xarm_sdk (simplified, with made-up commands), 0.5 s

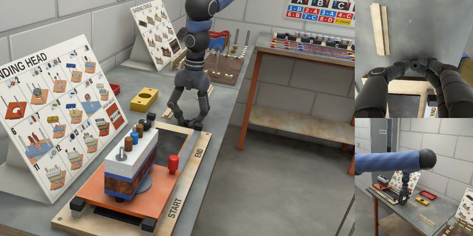R 601 -372 23, 0 1 -100, -100 8 0, 15, tips 0 -19 176, 15 18 178, -15 18 177. Base. Camera 494 626 521, 12 -89 -44, -98 -19 10
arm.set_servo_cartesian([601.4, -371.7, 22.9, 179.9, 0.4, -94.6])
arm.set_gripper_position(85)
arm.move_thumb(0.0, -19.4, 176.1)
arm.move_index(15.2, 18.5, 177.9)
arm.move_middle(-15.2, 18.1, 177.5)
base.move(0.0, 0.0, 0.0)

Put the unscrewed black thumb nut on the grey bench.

arm.set_servo_cartesian([601.5, -371.4, 23.0, 179.9, 0.4, -94.6])
arm.set_gripper_position(143)
arm.move_thumb(0.0, -25.4, 176.4)
arm.move_index(15.2, 24.2, 178.3)
arm.move_middle(-15.2, 23.9, 177.9)
